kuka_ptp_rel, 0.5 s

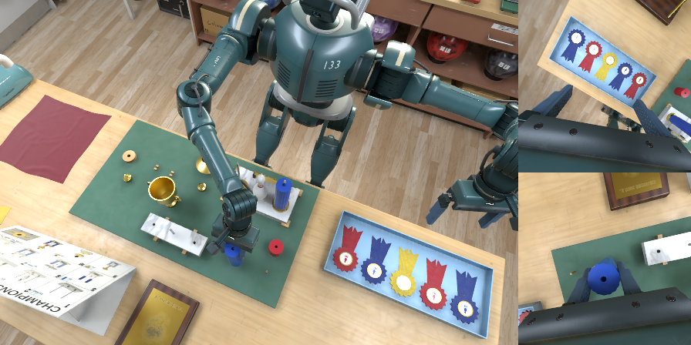R joints 95 3 -99 55 -95 75 54, 626 0 128, 31 0 -95, 0 -100 0, 44. L joints 116 84 -84 104 -87 110 -140, 382 462 295, 20 7 -98, 34 -94 1, 110. Torso joints 406. Base. Camera 771 136 984, -41 -18 -90, -41 91 1

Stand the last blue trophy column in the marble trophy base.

R: PTP_REL {A1 6.40, A2 1.77, A3 3.10, A4 2.89, A5 3.18, A6 6.27, A7 -0.15}
R: GRIP(33.6)
L: PTP_REL {A1 0.02, A2 -0.01, A3 0.02, A4 0.07, A5 0.02, A6 0.03, A7 0.07}
